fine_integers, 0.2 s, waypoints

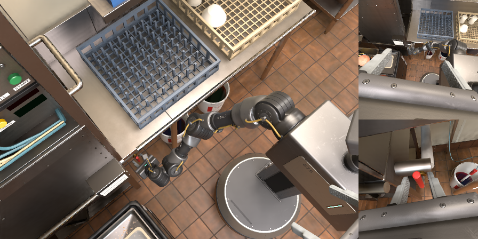R 490 -562 746, 10 -76 -64, -99 -13 0, 40. L 309 -32 1667, 9 -74 -66, -99 3 -17, 110. Camera 540 -183 2305, -21 -25 -95, -77 64 0
48968,-56154,74589,18338,-15988,8492,3990,30933,-3241,166715,16753,-18603,9221,11000

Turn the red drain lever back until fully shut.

49241,-57698,73389,18340,-16035,8552,3990,30849,-3275,166670,16744,-18603,9224,11000
